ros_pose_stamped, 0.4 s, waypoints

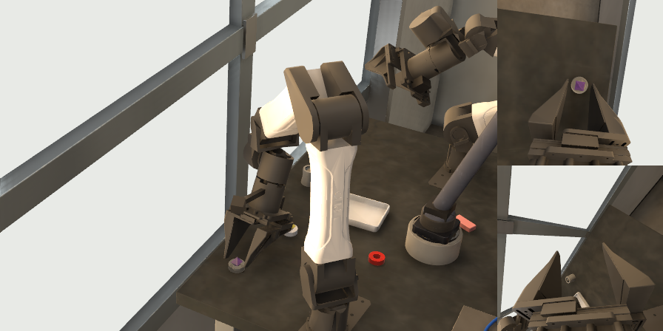R 271 -298 171, 73 6 -68, -46 -69 -56, 75. L 267 260 25, 1 42 -91, 100 -2 0, 40. Camera -350 1220 955, 45 -71 -54, -83 -55 3
right_pose: {position: {x: 0.2715, y: -0.2983, z: 0.1707}, orientation: {x: -0.847, y: 0.348, z: -0.359, w: 0.180}}
right_gripper: {position: 0.0750}
left_pose: {position: {x: 0.2668, y: 0.2599, z: 0.0251}, orientation: {x: -0.697, y: -0.685, z: -0.153, w: 0.148}}
left_gripper: {position: 0.0399}

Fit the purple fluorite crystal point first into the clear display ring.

left_pose: {position: {x: 0.2648, y: 0.2589, z: 0.0429}, orientation: {x: -0.705, y: -0.690, z: -0.116, w: 0.119}}
